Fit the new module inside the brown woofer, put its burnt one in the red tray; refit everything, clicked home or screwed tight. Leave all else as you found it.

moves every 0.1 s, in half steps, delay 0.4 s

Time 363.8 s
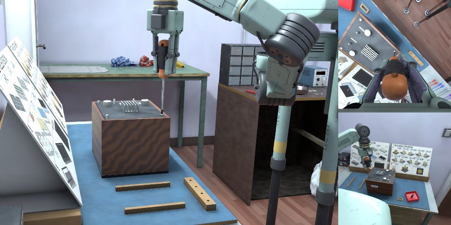C513 R500532523500600500588500452029e572510485

R501502498500576500500e506496501
R500502500500578500500e500502500
R498502499500574500500e502498501
R500502500500548500500
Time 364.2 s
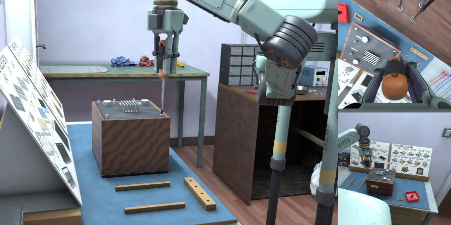C513 R500532523500600500566500425029e571510485

hold
hold
hold
R500500500500492500500
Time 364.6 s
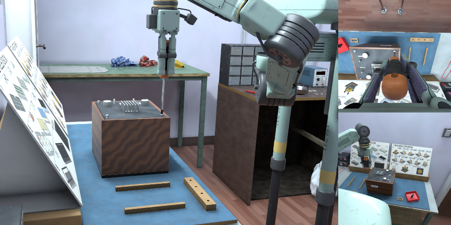C513 R500532523500600500526500404029e572510485

R500498500500484500500
R500492500500488500500
R500484500500490500500
R500480500500474500500
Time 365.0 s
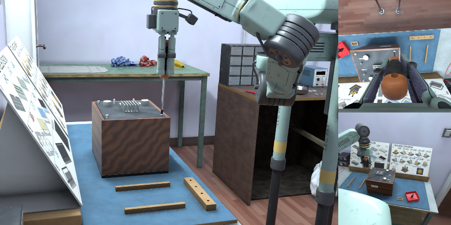C513 R500532523500600500524500403029e572510485

R499482502500452500500
R499484502500424500500e513474514
R500488504499400502500e502490505
R498494512499392502500e493500501
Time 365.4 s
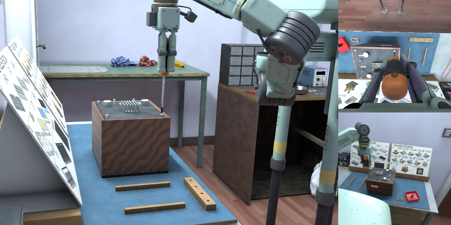C513 R500530523500600500533500406029e572508485

R496498521500390500500e492492507
R493498530500390500500e490486511
R491498538500388500500e486486511
R489500544500390500500e480486512
